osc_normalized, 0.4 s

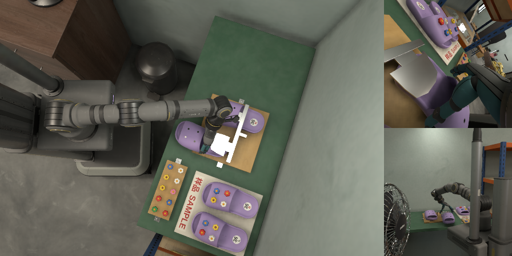R 575 -52 72, -9 6 -99, -34 -94 -2, 81, tips 13 -20 98, 18 98 100, 4 98 101. Base. Camera 510 -187 1236, 0 15 -99, 100 0 0

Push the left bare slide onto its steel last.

[-0.449, 0.180, 0.084, -0.038, -0.081, 0.004, -1.00, 0.000, 0.030, 0.013, 0.000, -0.072, 0.019, 0.000, 0.035, -0.023, 0.000, 0.000, 0.000]
